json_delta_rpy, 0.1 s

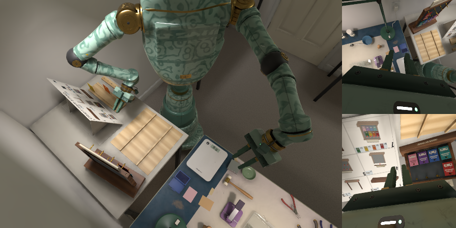R 182 -399 173, 60 -54 -59, 66 75 -1, 16. L 643 98 482, 13 -57 -81, -97 -23 0, 30. Base. Camera 817 -158 1156, -50 6 -87, 12 99 0

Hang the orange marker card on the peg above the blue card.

{"right": {"position": {"x": -22.0, "y": -5.6, "z": -3.5}, "rotation": {"roll": 0.3, "pitch": 0.2, "yaw": -0.4}}}
